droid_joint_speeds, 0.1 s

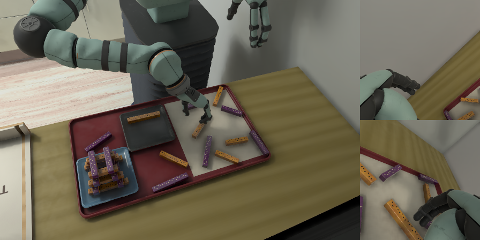R joints 63 61 -67 116 72 -58 47, 471 -123 903, 0 0 -100, 73 68 0, 34, tips 13 16 104, 18 62 105, 4 63 105. L joints 120 34 -75 91 114 -108 118, 490 -51 1186, 0 0 -100, -100 0 0, 81, tips 13 10 103, 18 -89 104, 3 -89 105. Torso joints 259. Camera 858 -378 1497, -53 28 -80, 42 91 5

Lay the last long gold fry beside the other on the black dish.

[0.06, -0.28, -0.02, -0.16, -0.15, -0.28, 0.52, 0.58, 0.000, 0.000, 0.000, 0.000, 0.000, 0.000, 0.000, 0.000, 0.000, 0.00, 0.00, 0.00, 0.00, 0.00, 0.00, 0.00, 0.00, 0.000, 0.000, 0.000, 0.000, 0.000, 0.000, 0.000, 0.000, 0.000, 0.000]
